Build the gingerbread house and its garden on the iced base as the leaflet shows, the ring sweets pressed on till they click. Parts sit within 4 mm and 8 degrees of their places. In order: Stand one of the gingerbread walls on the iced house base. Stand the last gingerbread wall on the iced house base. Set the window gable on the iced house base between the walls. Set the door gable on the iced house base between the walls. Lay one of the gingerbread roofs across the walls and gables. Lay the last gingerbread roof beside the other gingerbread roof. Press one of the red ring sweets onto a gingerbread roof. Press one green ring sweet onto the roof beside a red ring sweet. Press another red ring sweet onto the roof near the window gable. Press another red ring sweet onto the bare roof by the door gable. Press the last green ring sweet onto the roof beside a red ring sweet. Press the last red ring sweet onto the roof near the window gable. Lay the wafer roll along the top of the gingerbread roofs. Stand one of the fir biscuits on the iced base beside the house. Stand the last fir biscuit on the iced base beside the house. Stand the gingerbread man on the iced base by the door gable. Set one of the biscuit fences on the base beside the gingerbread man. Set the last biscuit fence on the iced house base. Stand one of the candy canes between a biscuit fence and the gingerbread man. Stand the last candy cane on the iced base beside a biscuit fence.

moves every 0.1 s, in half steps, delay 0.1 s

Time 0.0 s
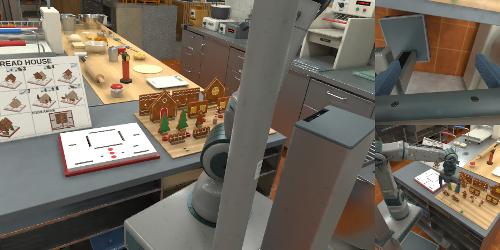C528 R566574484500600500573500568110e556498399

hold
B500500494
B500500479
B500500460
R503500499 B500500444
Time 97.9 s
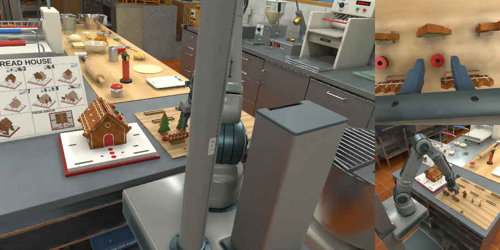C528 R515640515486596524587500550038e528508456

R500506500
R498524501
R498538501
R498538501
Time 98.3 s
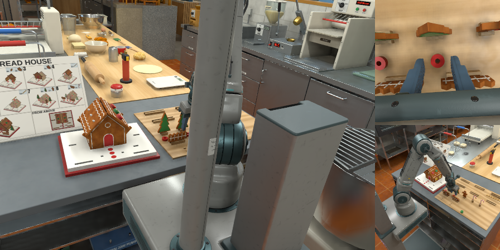C528 R514643516486596524587500549038e529511460

R500526500
R501512498
hold
hold
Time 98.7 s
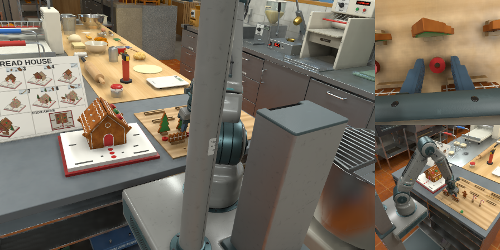C528 R514648516486596524587500549038e531513463

R500500500500500500478
hold
hold
hold
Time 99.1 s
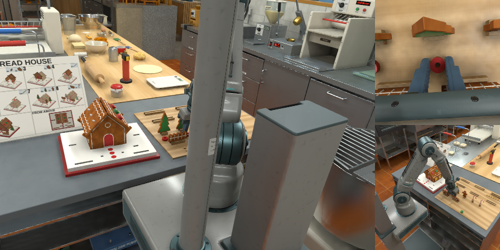C528 R514648516486596524587500549022e531513463

R498494499
R496472499
R485450494503498497500
R462432481505498491500
R442428471506496487500e423460412
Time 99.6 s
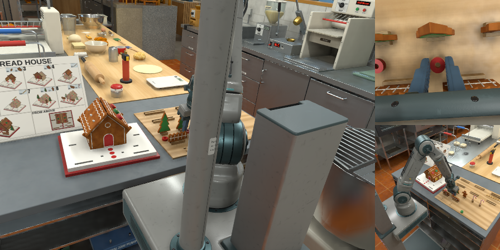C528 R512641515487596525586498550022e523507454

R434434469509496484500e431466412
R436444470509496484500e444476420
R432448468507494483500e452482426
R427450465507494481500e465486432
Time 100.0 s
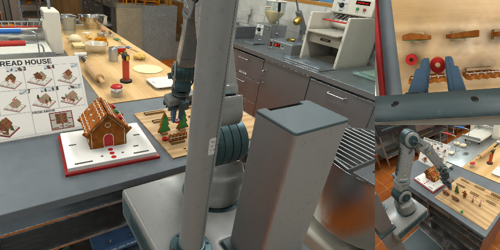C528 R499627508497595530584486552022e511501436

R423450464510496480500e474490437
R417448462510496480500e478494444
R413450461508494479500
R410452458508494477500
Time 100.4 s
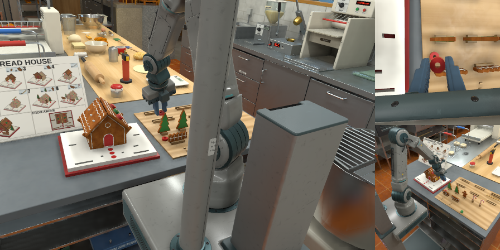C528 R482616501510593536579470554022e506500424

R410458458508494477500
R408462458508494477500
R409466456508494479500
R407472455508496479500
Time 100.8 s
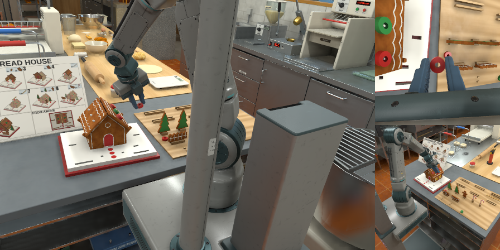C528 R463607492523588542570455555022e498501420

R405480455506496477500
R402488456506496477500
R402500456506494477500
R406514457506494479500
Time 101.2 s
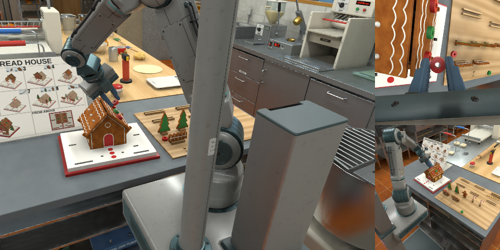C528 R443603483536580548560441554022e482508417

R417534464505496481500
R435552473504498487500
R463554483503498490500
R491542495
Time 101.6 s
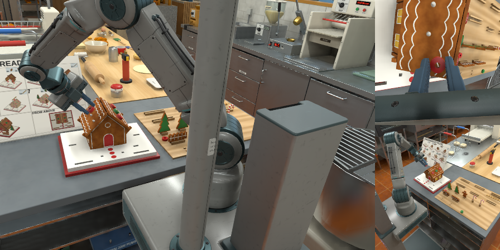C528 R427611476544574551550432554022e466520416

R505524504
R507510504
hold
hold
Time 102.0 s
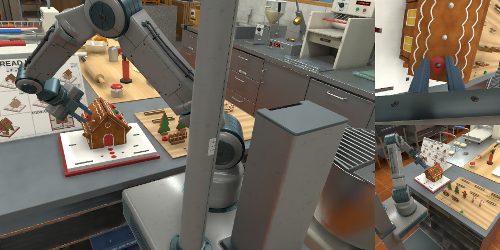C528 R427616476545573552549432554023e465521416

hold
R505500497
R509500496
R510500494
R509504498
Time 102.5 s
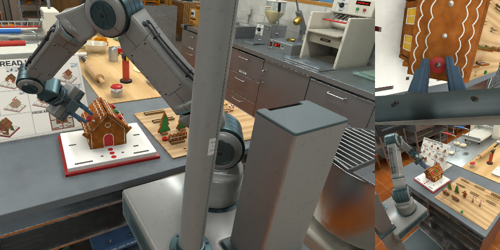C528 R428616476545573552549432554023e466520415

R508508500500500500504
R509508505
R509508505
R509508505
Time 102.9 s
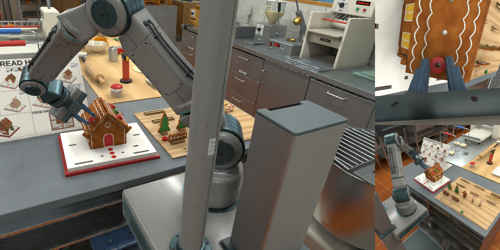C528 R430617476545573552549432554023e466520416

R507506504
hold
R502502501
hold
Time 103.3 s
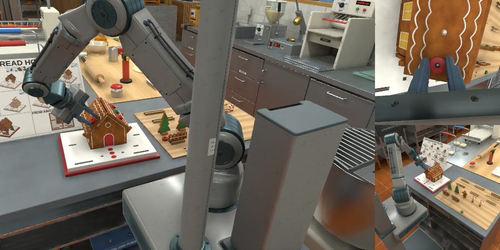C528 R431618476545573552549431554023e466520416

hold
R500502500500500500510
R500502500500500500509
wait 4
R499496498
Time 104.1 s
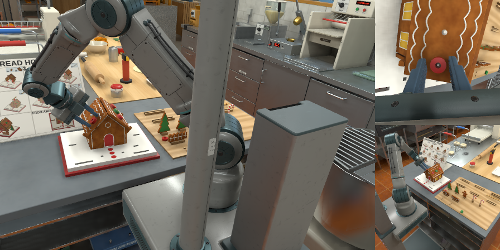C528 R431618476545573552549431554032e466520416

R494484492
R495466488499500502500
R514442494497500503500
R543430504495500505500
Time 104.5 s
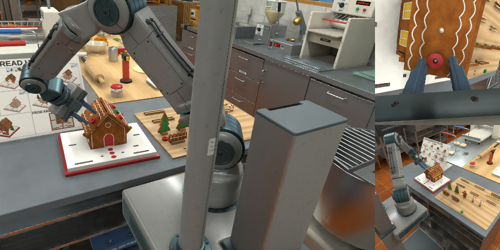C528 R431612475544574551550432554032e470516415

R572436516492502508500
R589454523489502509506
R601472526489502511500
R605486527489500511500
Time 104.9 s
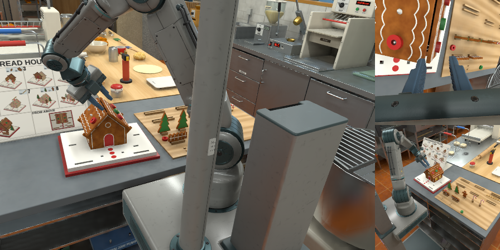C528 R448601479539580546555440558038e489505417

R606498530489500511500
R605506532487502511500
R603514531487502509500
R603518531487502511500
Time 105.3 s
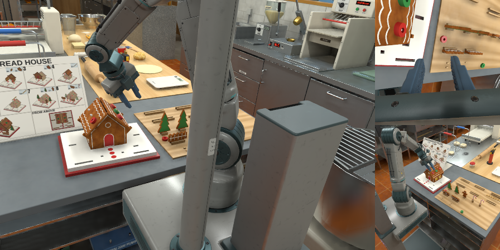C528 R470602485532587538560450563038e506499418

R602524530489502511500
R602528530489500511500
R600530530487500511500
R599532532487502511500
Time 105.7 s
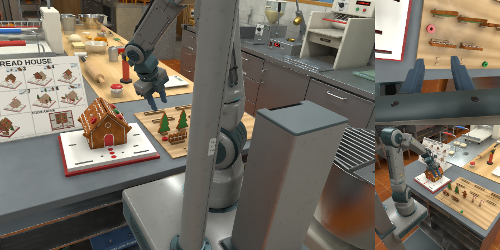C528 R492608491525592529564462567038e516497419

R599536532489502511500
R597538531489502509500
R597540531489500509500
R597540531489500511500
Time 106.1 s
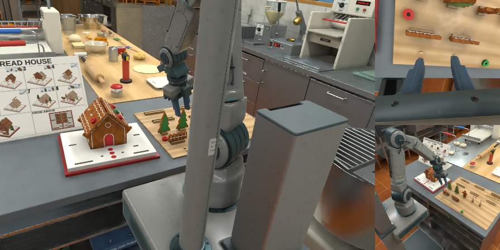C528 R513616497517596520567473569038e517498425

R597542531487502511500
R597544531487502511500
R595546533487500509500
R595546531489500509500
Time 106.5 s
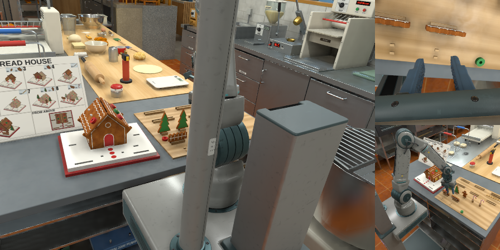C528 R533626504510599511570486570038e518501440

R593544530489500511500
R593546530489500511500e541536584
R593546530490500507500
R584542528492500506500
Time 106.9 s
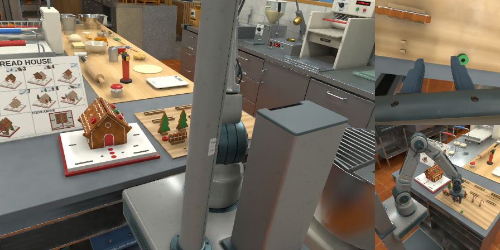C528 R553635510502600502571497571038e527509457

R563532520
R540522513499500502500
R517512507
hold
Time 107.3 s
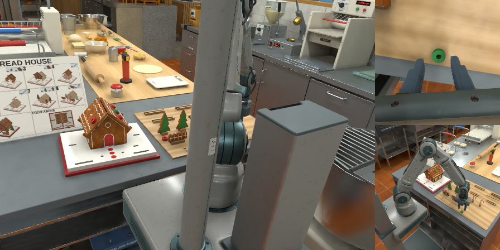C528 R562641513500600500571500571038e533514465

hold
hold
R501518498
R501536496
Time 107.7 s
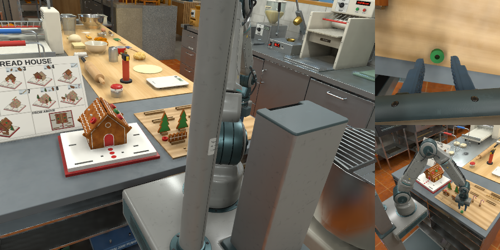C528 R562642513500600500571500571038e534514465

R501540496
R500530500
R501516498
hold
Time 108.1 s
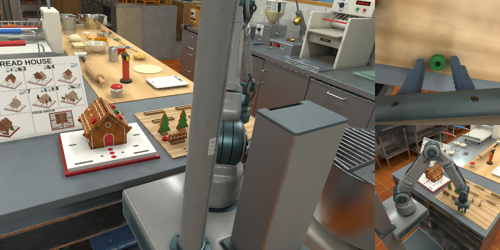C528 R562648512500600500571500571038e535518469

R500500500
R500500500500500500478
hold
hold
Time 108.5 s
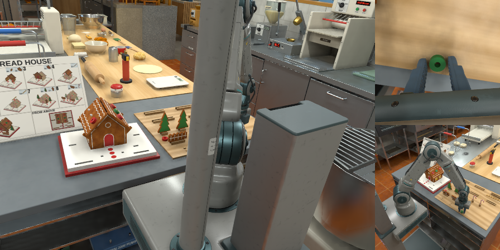C528 R562649512500600500571500571022e535518469

hold
R498496499
R496478499
R488458499
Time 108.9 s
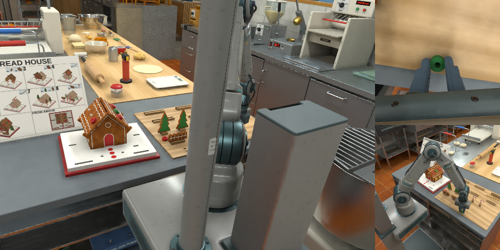C528 R562647512500600500571500571021e535517468

R461444491501500496500
R433440486502502492500
R414442482505502489500
R408448480506502487500
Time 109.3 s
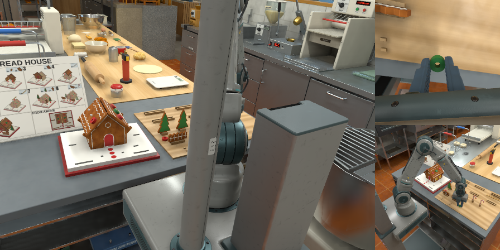C528 R550635510505600503571495570021e525509456

R406454480506500485500
R403456481506500485500
R403460481506502485500
R403462481508502486500
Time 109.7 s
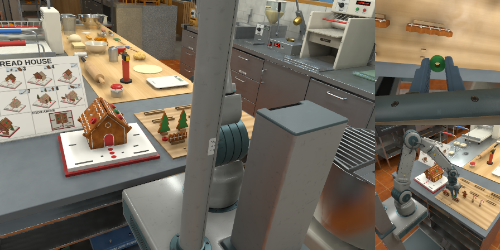C528 R530625506516598508571483569021e512503442

R402464481508502486500
R400464480506502487500
R400466480506502487500e460498456
R402466481506502485500
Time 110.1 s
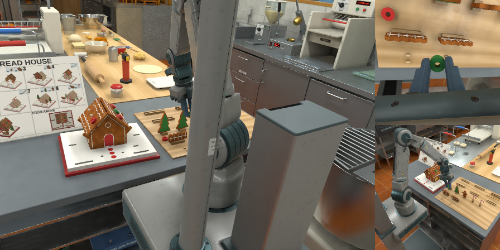C528 R509618502526596513569473567021e505501431

R400468478508502486500
R400470478508502486500
R400472480506500485500
R398472480506500485500
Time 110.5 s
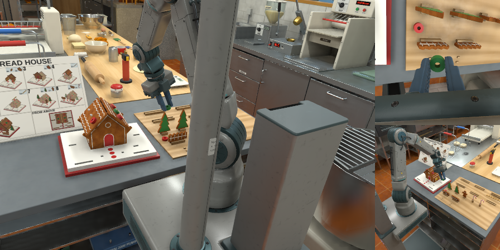C528 R488611498537591518566461564021e496503425

R398474480508502486500
R400476480508502486500
R398478480508500486500
R396480479508500486500
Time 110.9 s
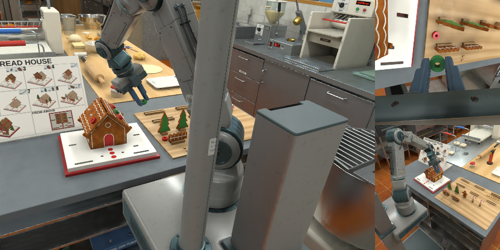C528 R466605494546586523562451561021e484508421

R398482480508502486500
R398488480506502485500e425550485
R397492482506502485500
R395498481508500486500
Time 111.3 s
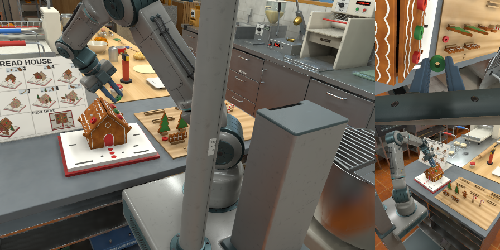C528 R444602490556579526557441558021e469518419

R397510482508500488500
R403524481508500488500
R423544487507500490500
R446560491504500493500
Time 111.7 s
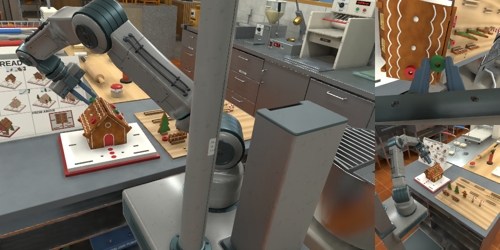C528 R424607486563572530551433554021e454534419

R479554500
R500536506
R509516505
R506506502
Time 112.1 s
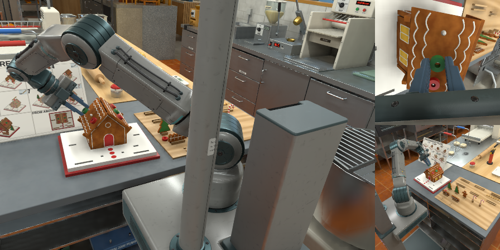C528 R422615487564571531550432553021e450539420

hold
hold
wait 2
R502500499
R507502498
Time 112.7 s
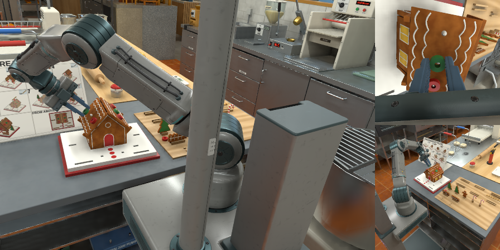C528 R422616487563571531550432554022e450539420

R509502496
R512502495
R511504497
R509506498
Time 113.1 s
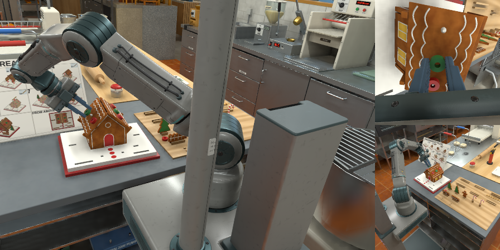C528 R424616486563571531550432554022e451538419

R508508502
R507508504
R509508505
R509508505
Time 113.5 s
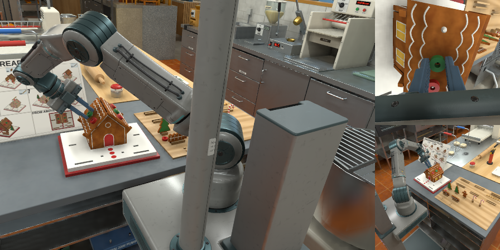C528 R426618487563571531550432554022e451538419

R505506504
hold
hold
R502502501500500500510
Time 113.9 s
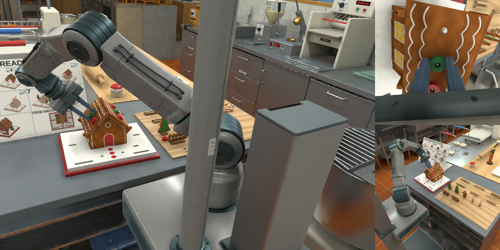C528 R426618487564571531550432553022e451538419

hold
hold
hold
R496494499
R487482494
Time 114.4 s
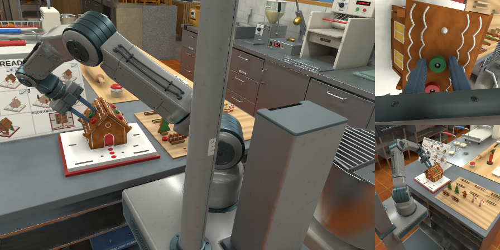C528 R426618487564571531550432553032e451538419

R493464496499500504500
R516446502498500508500
R546436513498498516500
R569438519495496526500
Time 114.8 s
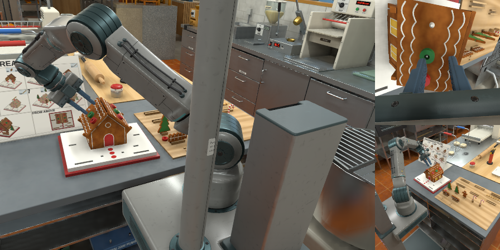C528 R429609487559575530554435554032e458529419

R586452520493494531506e602400493
R597472517491494533500
R600498513491494531500
R598520515493494531500
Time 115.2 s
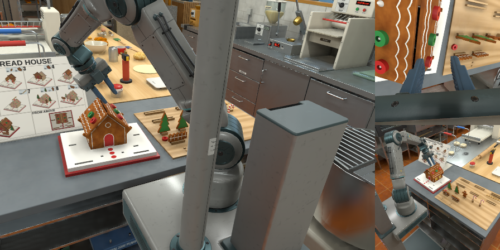C528 R449603491539588528564452560038e480510418

R595538516493494531500
R589550515493494531500
R584560517495494532500
R578568520495494534500
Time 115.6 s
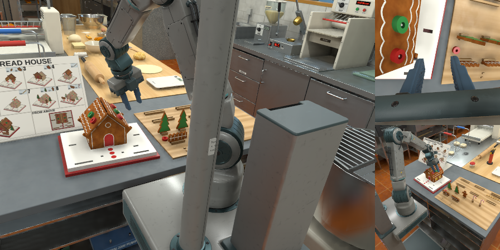C528 R468613494516595525570471565038e497502422

R571570520493494531500
R564568522494494529500e525502551
R558564524496496528500e523508560
R551558527497496524500e528512570
